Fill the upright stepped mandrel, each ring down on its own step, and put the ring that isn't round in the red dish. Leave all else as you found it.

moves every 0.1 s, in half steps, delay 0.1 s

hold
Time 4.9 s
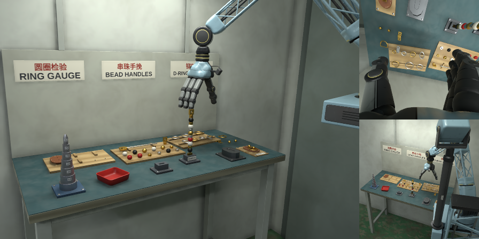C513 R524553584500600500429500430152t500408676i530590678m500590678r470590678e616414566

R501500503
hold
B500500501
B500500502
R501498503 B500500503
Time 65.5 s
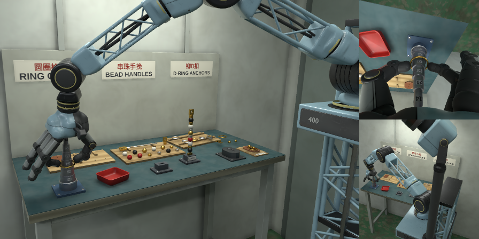C513 R416584469487598516422500437038t500468658i530606671m500530660r470606671e524456458

hold
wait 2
R500504500
R500508500
R500512500
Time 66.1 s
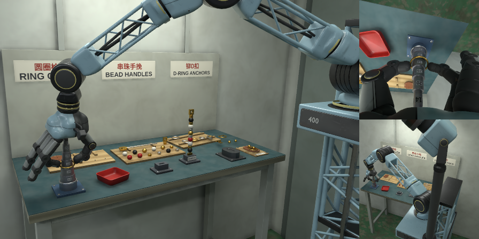C513 R416585469487598516422500437038t500468658i530606671m500530660r470606671e524456458

R499510502
R499508504
R499506504
R497506503
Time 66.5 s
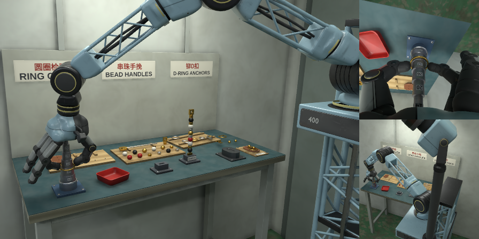C513 R416587470487598516422500437038t500468658i530606671m500530660r470606671e523458458

R497506501502500501500
R499508502505500504500
R500508500510500508500
R501506498513500511500
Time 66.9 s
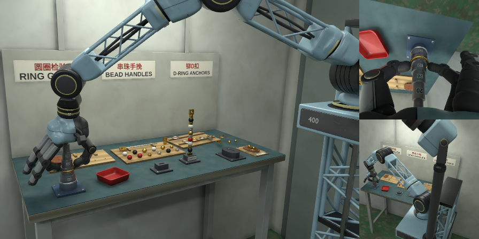C513 R415588470486597518422500437038t500468658i530606671m500530660r470606671e523458458

R501506498515500512500
R500508500517500513500
R500510500518500513500
R500512500518500513500
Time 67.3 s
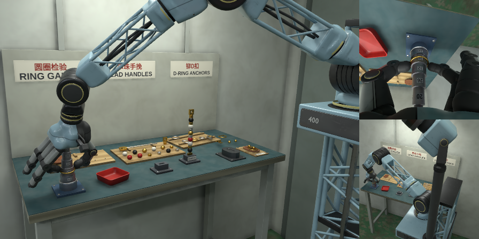C513 R415589470478594527422500437039t500468658i530606671m500530660r470606671e525457449

R500514500514500509500
R500510500507500505500
R500506500
hold
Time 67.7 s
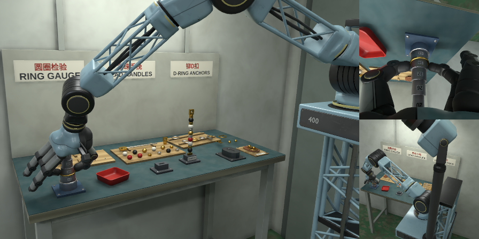C513 R415591471473590534422500437039t500468658i530606671m500530660r470606671e527460440

hold
Rt500502499i500501499r500501499
Rm500497499r500502499
Rt500501500m500499500r500501500
Rt500499500i500500501m500501500r500499500
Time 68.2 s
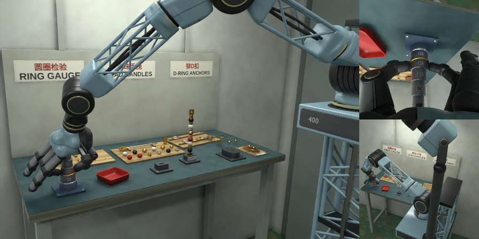C513 R415591470472590534422500437039t500468658i530606671m500530660r470606671e527460440

Ri500499501r500498501
Rm500501500
Rt500498500i500501499m500502500r500503498
Rt500498500i500511493r500511493
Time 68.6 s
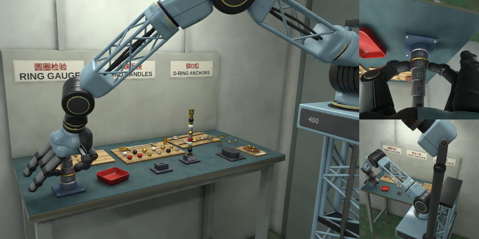C513 R415591470472590534422500437040t500468658i530606671m500531661r470605671e527460439

Ri500513491r500514490
R500498500i500512491r500514490
R500484500i500509492r500509492
R500464500i500507494r500506495
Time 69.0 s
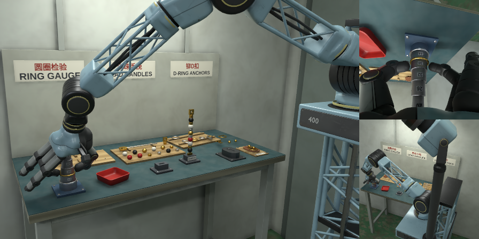C513 R415591470472590534422500437043t500466658i530617664m500533661r470618663e527460439

R500436500
R500414500r500502498
R500396500i500501499r500501499
R503390503
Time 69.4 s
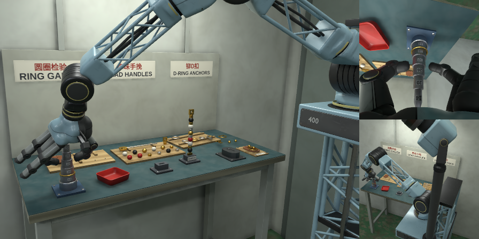C513 R415580470472590534422500437044t500466658i530624658m500533661r470624658e530453441

R514398520
R526414544
R542444574499504497500
R553474591495506496500
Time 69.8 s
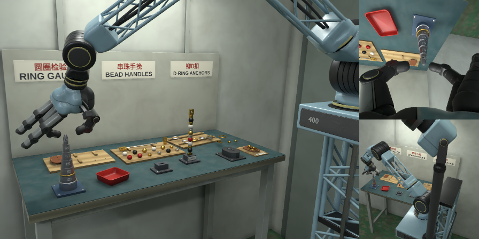C513 R418560474472590534422500437044t500466658i530624657m500533661r470625657e537440444

R558502601493508495500
R558512599491508496500
R559518598491510495500
R558520599490510494500
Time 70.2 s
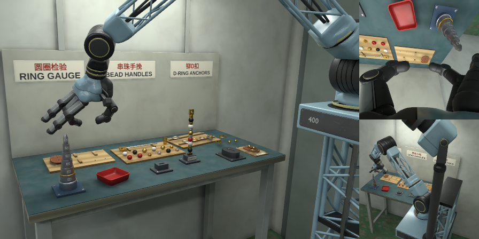C513 R429558493475592531419499441044t500466658i530624657m500533661r470625657e541430456

R558522599490512494500
R558522601490512494500
R558522599490510494500
R558522599490510494500
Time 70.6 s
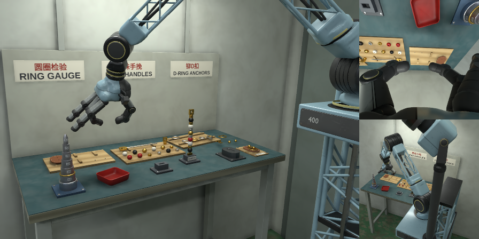C513 R441562513481595527415498447044t500466658i530624657m500533661r470625657e543427469

R558524599491510496500
R559524598491510496500
R557524597490510494500
R558522599490512494500e506504573
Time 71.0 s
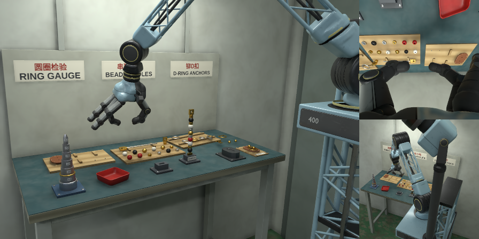C513 R453567533485597521412497453044t500466658i530624657m500533661r470625657e544425485

R558522599490512494500e506506573
R558522599489510496500e509508576
R558524599489510496500e512512582
R558524599490510494500e512514582
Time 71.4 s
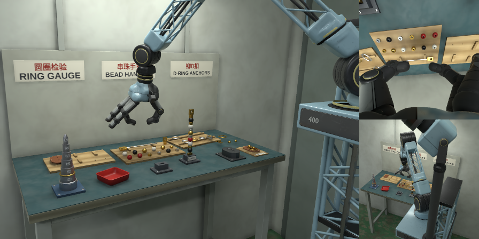C513 R465572552491598515408497460044t500466658i530624657m500533661r470625657e546426500

R556522599491510495500
R556522599491510496500
R558526599491510496500
R558524599490510494500
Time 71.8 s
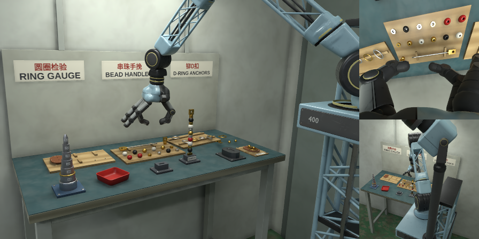C513 R476577572495599509406498467044t500466658i530624657m500533661r470625657e549429516

R559526598491510495500
R557530597491510496500
R553534591493508497500
R548534583494506498500
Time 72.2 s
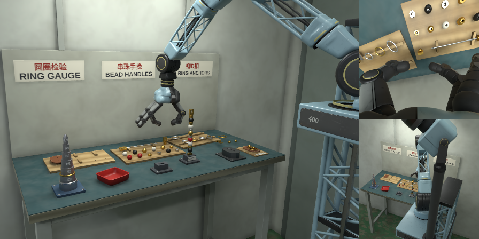C513 R488582592499600502404499474044t500466658i530624657m500533661r470625657e552435532

R538534564
R531536548
R518530531
R509526514
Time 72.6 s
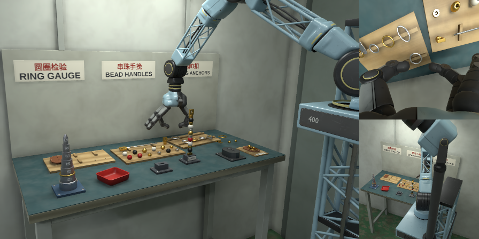C513 R497589606500600500403500476044t500466658i530624657m500533661r470625657e554441543

R501514503
hold
hold
hold
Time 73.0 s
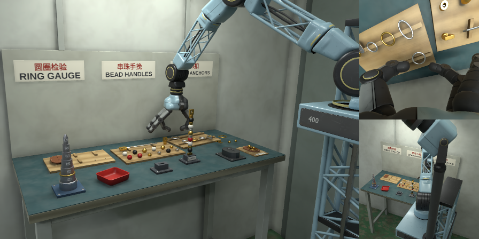C513 R498593608500600500403500476044t500466658i530624657m500533661r470625657e554444545

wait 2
R500512500
R502526501
R503536499
R500534500
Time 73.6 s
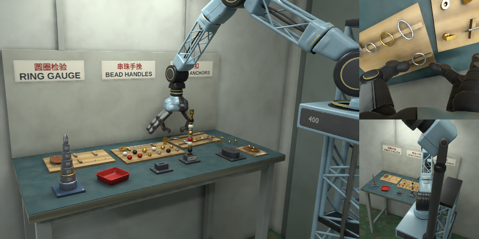C513 R498595608500600500403500476044t500466658i530624657m500533661r470625657e553445545

R500524500
R500516500
R500508500
hold
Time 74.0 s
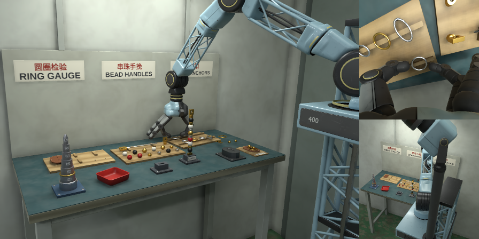C513 R498601608500600500403500476044t500466658i530624657m500533661r470625657e552449547

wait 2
Rt500505500m500496499
Rt500506500m500495499
Rm500495499
Rt500504500m500495500
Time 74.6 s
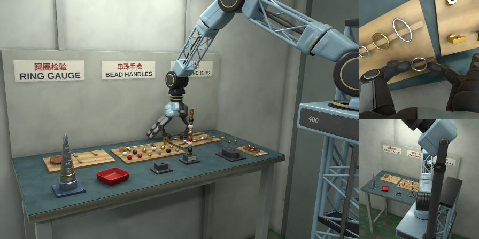C513 R498601608500600500403500476038t500469658i530624657m500530660r470625657e552449547

Rt500503500m500495500
Rt500499499i500499501m500498499r500499501
Ri500494505m500498499r500494505
Rt500500499i500493506r500493506
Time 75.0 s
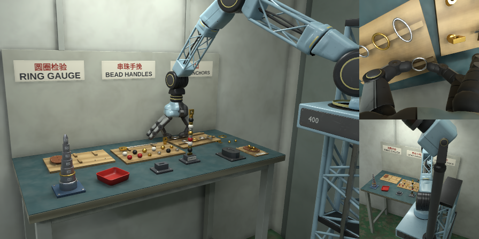C513 R498601608500600500403500476033t500471658i530624657m500528660r470625657e552449547

Rt500502499i500492506m500497499r500493506
Ri500492506r500492506
Ri500493505
hold
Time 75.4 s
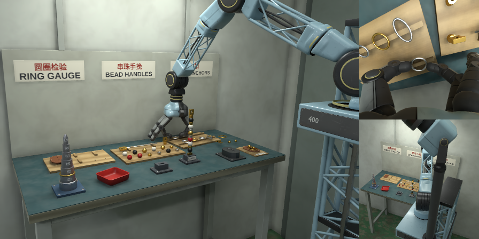C513 R498601608500600500403500476034t500470657i530616664m500527660r470617663e552449547

Ri500497502r500496502
R498496499r500497502
R499480497i500497502m500496499r500496502
R499458497i500496502r500496502
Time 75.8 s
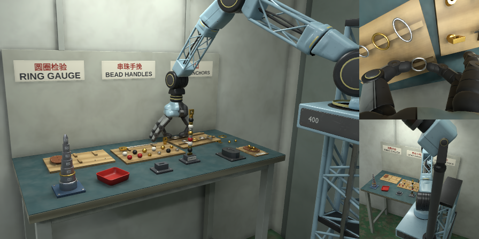C513 R498601607500600500403500476034t500470657i530611667m500527660r470611667e552449547

R497430492i500496503r500496503
R493412484i500497502
R483400472502496501500
R477398459502494501500
